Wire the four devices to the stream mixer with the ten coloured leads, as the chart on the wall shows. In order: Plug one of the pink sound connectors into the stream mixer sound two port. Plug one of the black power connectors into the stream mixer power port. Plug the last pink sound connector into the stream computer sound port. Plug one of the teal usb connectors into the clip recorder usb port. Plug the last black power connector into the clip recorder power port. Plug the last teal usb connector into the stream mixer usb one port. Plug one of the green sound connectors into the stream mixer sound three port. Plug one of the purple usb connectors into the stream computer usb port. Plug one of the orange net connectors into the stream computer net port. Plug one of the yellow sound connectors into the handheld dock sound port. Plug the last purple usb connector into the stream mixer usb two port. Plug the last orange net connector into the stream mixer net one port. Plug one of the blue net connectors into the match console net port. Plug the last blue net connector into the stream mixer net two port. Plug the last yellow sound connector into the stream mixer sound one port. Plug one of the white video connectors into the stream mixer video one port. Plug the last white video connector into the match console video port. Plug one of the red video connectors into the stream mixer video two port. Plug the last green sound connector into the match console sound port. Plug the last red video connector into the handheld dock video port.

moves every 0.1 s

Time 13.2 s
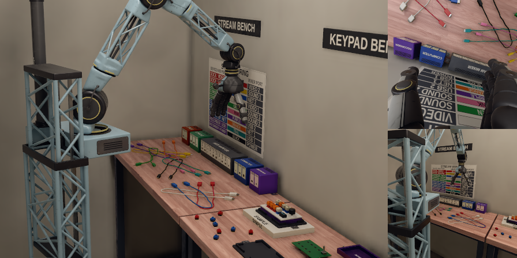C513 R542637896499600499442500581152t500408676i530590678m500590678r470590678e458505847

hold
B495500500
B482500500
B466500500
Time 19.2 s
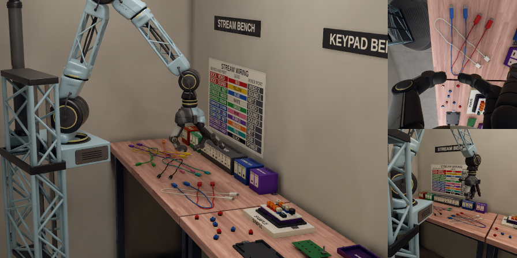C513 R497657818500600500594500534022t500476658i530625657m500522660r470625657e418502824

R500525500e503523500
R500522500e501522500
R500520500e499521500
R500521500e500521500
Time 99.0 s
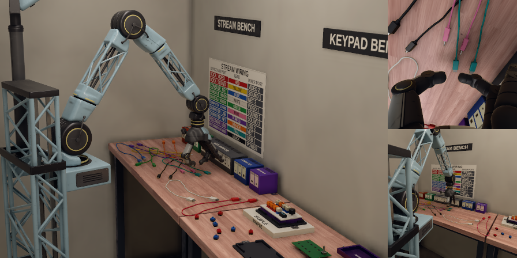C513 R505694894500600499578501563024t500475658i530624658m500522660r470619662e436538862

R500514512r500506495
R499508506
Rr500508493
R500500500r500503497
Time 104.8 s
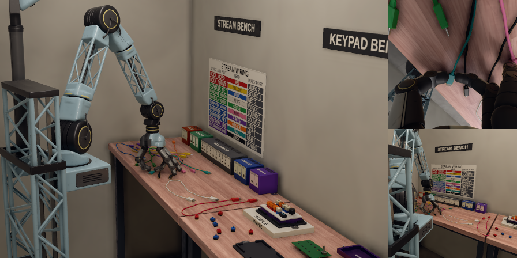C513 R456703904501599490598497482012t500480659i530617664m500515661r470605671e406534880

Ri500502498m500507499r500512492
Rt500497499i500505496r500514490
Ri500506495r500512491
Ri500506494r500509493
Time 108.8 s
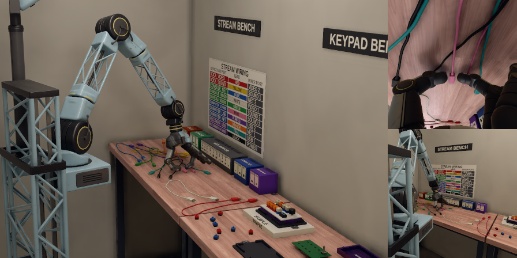C513 R490704910518597481588493546018t500478658i530625657m500520660r470623658e416543891

R500503500
Rt500504500m500495500
Rt500503500m500495500
Rt500503500m500495500
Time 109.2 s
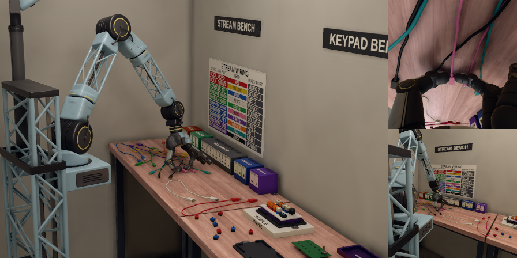C513 R490704910518596481588493546008t500482658i530625657m500514660r470624657e416544892

Rt500503500m500498500
Rt500504497i500497503m500492495r500497503
Rt500509494i500493506m500483489r500493506
Rt500513491i500493506m500477484r500493506
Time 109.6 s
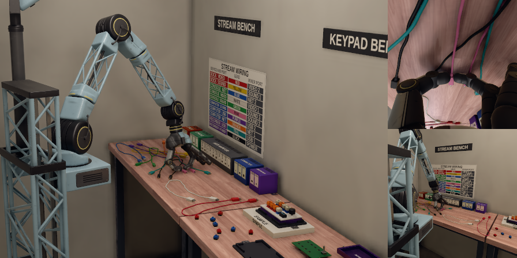C513 R490704910518596481588493546005t500484657i530620661m500512659r470620661e416544892

R500499500i500492506r500492506
R500493500t500514492i500492506m500478487r500492506
R500485500t500510494i500492506m500483491r500492506
R500476499t500508496i500492505m500488494r500492505e487489490
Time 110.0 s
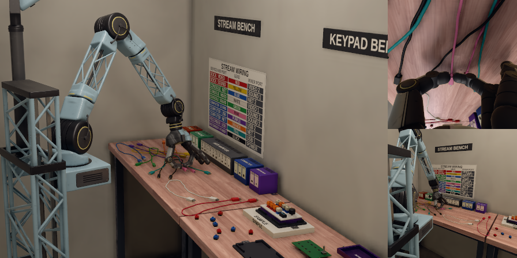C513 R490700910518597481588493546004t500484658i530611668m500511660r470611668e415542890

R500471500t500508495i500492505r500492505e485487486
R499463503500497500500i500492505r500492505e484483479
R499458506499492500500i500492505r500492505e485481474
R497463517499480500500r500493504
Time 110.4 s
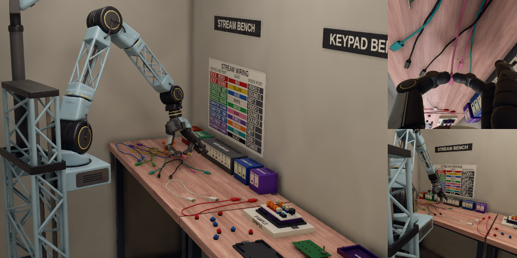C513 R490684912520596482584492553004t500484658i530602674m500511660r470602674e408535882

R494475527499468499500t500510494m500486491
R494486529500465499500t500511493i500499500m500483490
R495492525500470500500t500513492m500481488r500498500
R497496519500478500500t500515490i500499500m500478485
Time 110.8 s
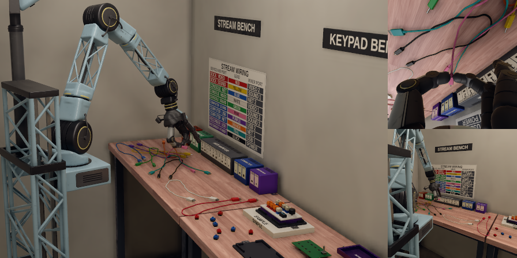C513 R488679923526596492552493585004t500484658i530599675m500511660r470597675e406531875

R498498513500485500500t500516489i500498501m500476483r500498501
R498499506t500517488i500497501m500475482r500498501
R500499502501498500500i500497501
R500500501t500516489i500497501m500476484r500498501
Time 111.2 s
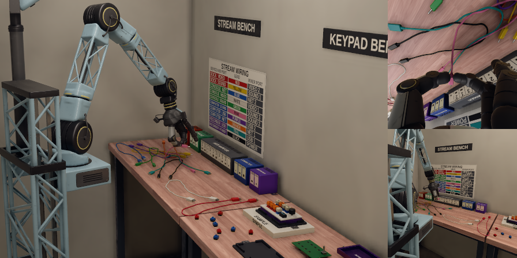C513 R488679926526596495544492590004t500484658i530596676m500511660r470595676e407531874

Rt500512492i500495502m500481488r500496502
Rt500509494i500494502m500486492r500494502
Rt500508495i500497501m500488494r500497501
R502500502499500501500i500501500r500500499
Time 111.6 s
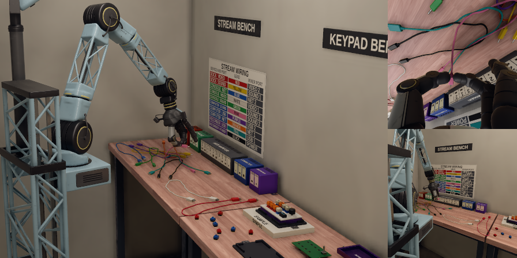C513 R488679926526596495544492589004t500484658i530591678m500511660r470590678e407531874

R505500505498501502500r500503499
R510502512496496502500
R515506519495488502500
R516510524496477502500i500501499m500488493r500501500
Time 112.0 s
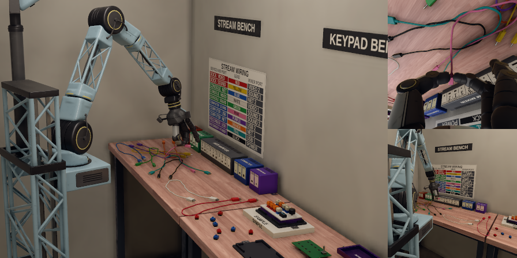C513 R492680932524597492534499594004t500484658i530593677m500511660r470593677e411534878

R515514524498466501500t500510494m500486491
R514516522500460499500t500511492m500483489r500501499
R514519522500458499500t500513491m500480487
R517521521500464499500t500515490m500478485
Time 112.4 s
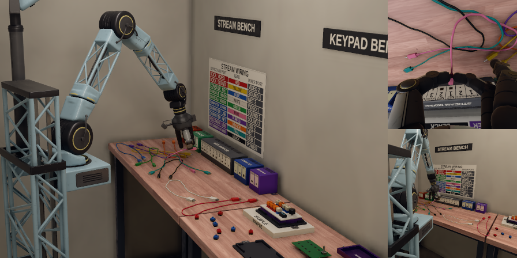C513 R498687941524597504479501598004t500484658i530594676m500511660r470594676e422538879

R521521517501476500500t500516489m500476483
R520518512502488500500t500517488m500475482
R515514507501495500500t500518488m500473482
R509509504t500517489m500475483r500499501
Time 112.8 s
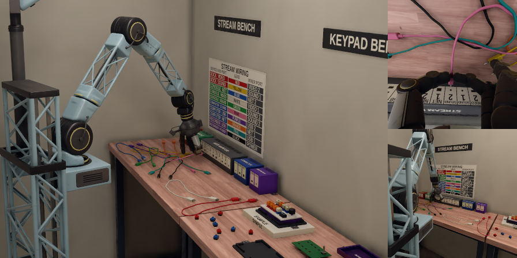C513 R505695946523597508463501593004t500484658i530594676m500511660r470595676e433544880

Rt500514492i500497501m500480488r500497502
Rt500511494i500495502m500485492r500495502
Rt500509494i500498501m500487492r500497501
Ri500501500r500500499
Rr500503499
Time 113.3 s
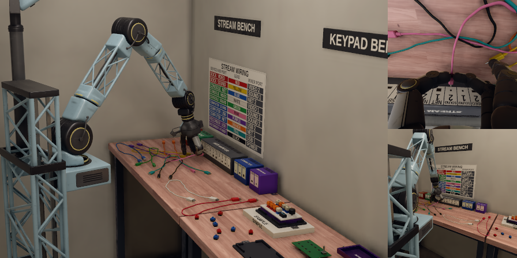C513 R506695946523597509463500593004t500484658i530592677m500512661r470591677e434545880

hold
hold
R504500502i500501499r500501500
R508500504500500499500
R510501505
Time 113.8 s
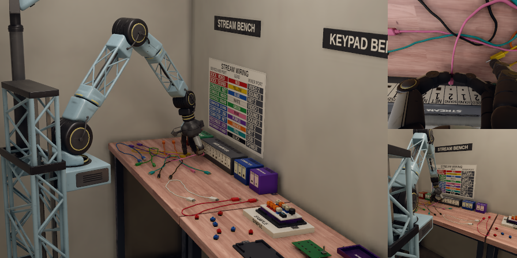C513 R507695947523597509463500593004t500484658i530593676m500512661r470594677e435546881

R508501504499500499500
R508500503
R507500504
R506501502
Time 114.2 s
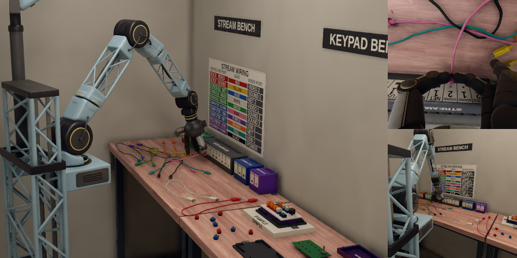C513 R511695948524597508463502593004t500484658i530594676m500512661r470594677e436547883

R504502501
R503501501
R502501501
R503500501
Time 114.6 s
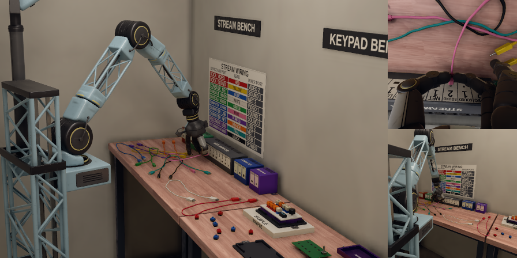C513 R512696949524597508463502593004t500484658i530594676m500512661r470594677e437548883

R504500501
R505500501t500510494i500501500m500485492
R505500501t500512493m500482490
R503500501t500513491m500480487
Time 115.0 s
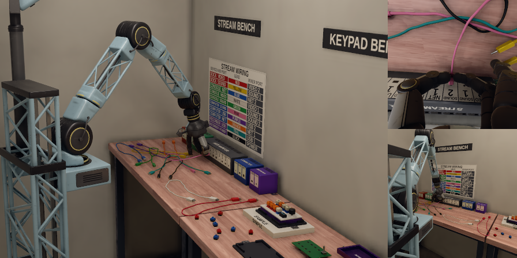C513 R513696949524597508463502593004t500484658i530595676m500512661r470594677e438549883

Rt500515490m500477485
Rt500517489m500475483
Rt500518488m500473481
hold
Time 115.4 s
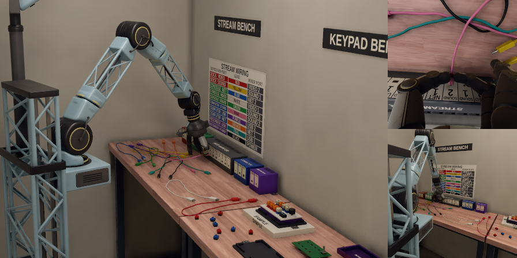C513 R513696949524597508463502593004t500484659i530595676m500512661r470594677e438549883

hold
R501499501t500510494m500485491
R500499500t500500499m500499500
Rt500499500m500501500
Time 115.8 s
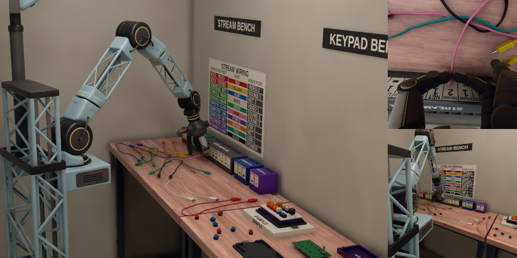C513 R513696949524597508463502593004t500484658i530595676m500512661r470594677e438549883

hold
Rt500498500m500502500
Rm500502500
R500499500500500501500t500497500m500503500
R499500500500500502500
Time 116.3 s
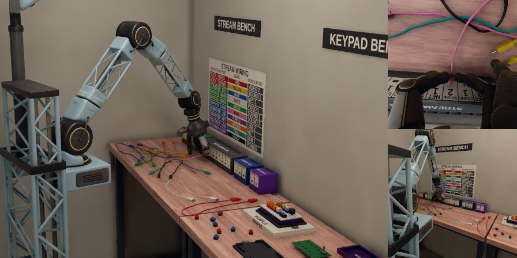C513 R513696949523597508463501593010t500482658i530595676m500514661r470594677e438549883

R498500500500500503500
R498500500500500504500
R498500500500500504500t500501500i500513493m500501500r500514493
R498501500500499503500i500520489r500520488
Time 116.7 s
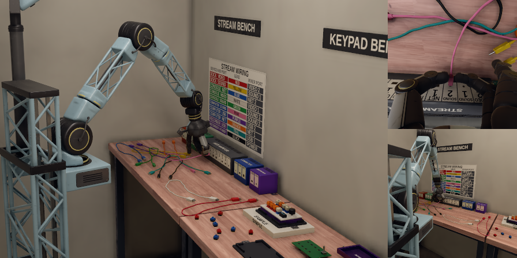C513 R512696949519598508463500593011t500481658i530601673m500516661r470601674e441549881

R498501500500499503500i500520488m500500499r500521487
R498500499500500503500i500517488r500515489
Rr500511492
Ri500507494r500507494
